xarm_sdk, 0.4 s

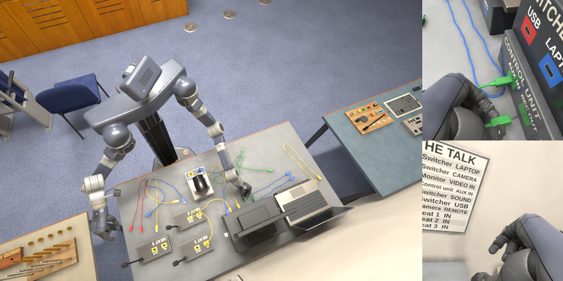R 412 -469 476, 47 -3 -88, 61 -72 34, 16, tips 15 25 124, 15 69 125, 6 43 74, -10 40 66, -21 39 59. L 675 153 40, 46 -46 -76, -32 -88 35, 2, tips 16 -35 124, 16 -58 125, 7 -45 63, -10 -43 56, -22 -42 51. Base. Camera 714 -185 1477, -32 29 -90, 67 74 0
right.set_servo_cartesian([411.5, -468.8, 476.0, 158.7, -18.7, 47.3])
right.set_gripper_position(146)
right.move_thumb(15.2, 24.8, 124.3)
right.move_index(14.9, 69.1, 125.3)
right.move_middle(6.4, 43.3, 74.5)
right.move_ring(-9.6, 40.4, 65.9)
right.move_little(-20.9, 38.8, 59.3)
left.set_servo_cartesian([674.9, 152.9, 40.2, 155.6, -33.4, -5.8])
left.set_gripper_position(17)
left.move_thumb(16.0, -34.8, 124.4)
left.move_index(15.8, -58.3, 125.2)
left.move_middle(6.5, -45.1, 62.5)
left.move_ring(-10.1, -43.2, 55.9)
left.move_little(-21.8, -41.7, 50.8)
base.move(0.0, 0.0, 0.0)

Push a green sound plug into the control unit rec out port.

right.set_servo_cartesian([411.9, -469.0, 475.7, 158.7, -18.7, 47.3])
right.set_gripper_position(151)
right.move_thumb(15.3, 24.6, 124.3)
right.move_index(14.7, 69.2, 125.3)
right.move_middle(6.2, 43.2, 74.7)
right.move_ring(-9.7, 40.6, 65.9)
right.move_little(-21.5, 38.5, 59.4)
left.set_servo_cartesian([685.3, 150.3, 39.9, 155.9, -32.3, -6.4])
left.set_gripper_position(0)
left.move_thumb(17.2, -43.6, 121.7)
left.move_index(16.9, -50.4, 122.5)
left.move_middle(6.4, -44.6, 63.4)
left.move_ring(-10.7, -43.1, 55.6)
left.move_little(-21.3, -41.5, 51.4)
base.move(0.0, 0.2, 0.0)
